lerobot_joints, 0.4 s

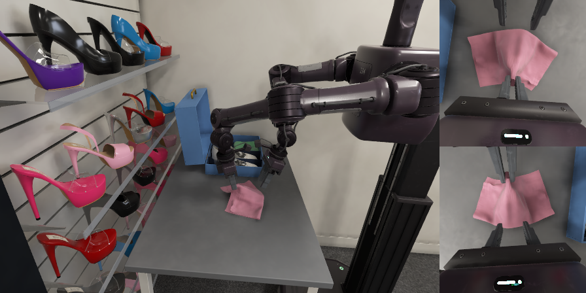R joints 81 13 -111 105 -65 -34 165, 406 19 86, 33 8 -94, 25 -97 0, 44. L joints 82 5 -113 52 -73 21 -25, 517 50 73, -24 -7 -97, -28 96 0, 10. Torso joints 808. Base. Camera 436 890 629, 15 -90 -42, -98 -18 2
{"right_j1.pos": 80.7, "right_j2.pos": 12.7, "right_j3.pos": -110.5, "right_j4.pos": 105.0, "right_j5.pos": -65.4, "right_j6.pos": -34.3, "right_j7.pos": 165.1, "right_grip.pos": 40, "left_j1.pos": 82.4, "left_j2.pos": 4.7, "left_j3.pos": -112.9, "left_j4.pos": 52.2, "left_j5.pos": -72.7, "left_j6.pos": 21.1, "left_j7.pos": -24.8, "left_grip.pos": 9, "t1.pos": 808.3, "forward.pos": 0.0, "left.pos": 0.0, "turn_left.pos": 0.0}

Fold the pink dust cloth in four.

{"right_j1.pos": 80.2, "right_j2.pos": 11.3, "right_j3.pos": -113.5, "right_j4.pos": 97.1, "right_j5.pos": -55.7, "right_j6.pos": -34.9, "right_j7.pos": 154.8, "right_grip.pos": 40, "left_j1.pos": 82.2, "left_j2.pos": 4.6, "left_j3.pos": -113.0, "left_j4.pos": 51.9, "left_j5.pos": -72.6, "left_j6.pos": 21.2, "left_j7.pos": -25.0, "left_grip.pos": 5, "t1.pos": 809.7, "forward.pos": 0.0, "left.pos": 0.0, "turn_left.pos": 0.0}
